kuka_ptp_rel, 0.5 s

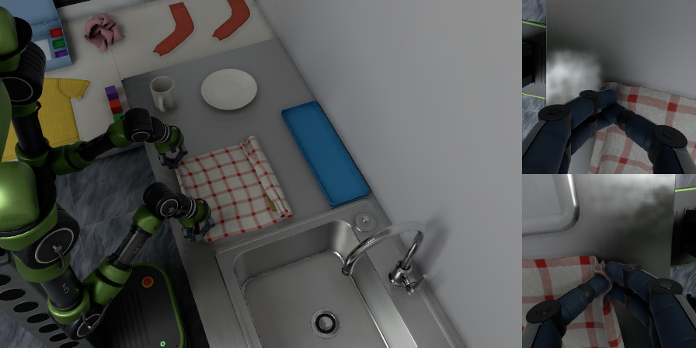R joints -30 -13 133 -19 -84 -154, 387 -88 30, 0 0 -100, -100 0 0, 0, tips 0 -9 146, 12 5 148, -12 4 147. L joints -11 -19 137 -12 -80 -164, 382 183 29, 0 0 -100, 99 12 0, 0, tips 0 2 143, 12 0 146, -12 -1 145. Torso joints 659. Base. Camera 335 -793 1334, 18 53 -83, 94 -34 -1

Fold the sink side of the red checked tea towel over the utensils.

R: PTP_REL {A1 -0.15, A2 0.57, A3 0.44, A4 -0.05, A5 -1.01, A6 -0.20}
R: SET_thumb({thumb_x 0.0, thumb_y 10.6, thumb_z -8.4})
R: SET_index({index_x 0.0, index_y -9.2, index_z -5.4})
R: SET_middle({middle_x 0.0, middle_y -8.9, middle_z -5.9})
L: PTP_REL {A1 -0.10, A2 0.48, A3 0.48, A4 -0.03, A5 -0.98, A6 -0.12}
L: SET_thumb({thumb_x 0.0, thumb_y 8.4, thumb_z 6.2})
L: SET_index({index_x 0.0, index_y -9.4, index_z 5.0})
L: SET_middle({middle_x 0.0, middle_y -8.3, middle_z 5.0})
